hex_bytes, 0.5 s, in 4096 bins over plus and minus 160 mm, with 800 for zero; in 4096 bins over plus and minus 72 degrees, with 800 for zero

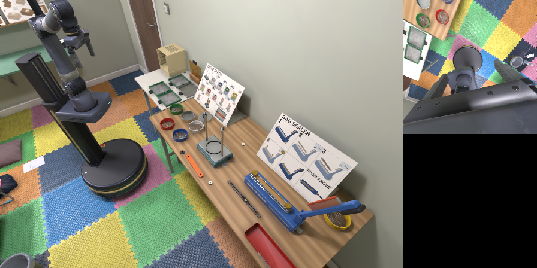R -599 463 990, 0 100 0, -17 0 -99, 110. Base. Camera 1051, -5 72 69, 100 6 0

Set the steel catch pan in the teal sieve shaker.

7F87F47FC80080080000089C706832
